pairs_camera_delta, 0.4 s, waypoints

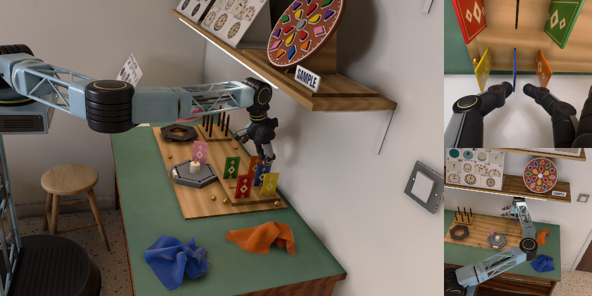R 156 37 1320, 18 77 61, -33 -53 78, 17, tips 0 -21 176, 30 124 157, 0 19 178, -30 124 157. Base. Camera 748, 12 -89 -45

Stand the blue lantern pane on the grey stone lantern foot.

position x=-3 y=+21 z=+11 rotation rx=+0.0 ry=+0.2 rz=+0.1 grip=-12 thumb thumb_x=+0 thumb_y=+7 thumb_z=+0 index index_x=+0 index_y=+0 index_z=+0 middle middle_x=+0 middle_y=-7 middle_z=+1 ring ring_x=+0 ring_y=+0 ring_z=+0 | base forward=+0 left=+0 turn_left=+0.0
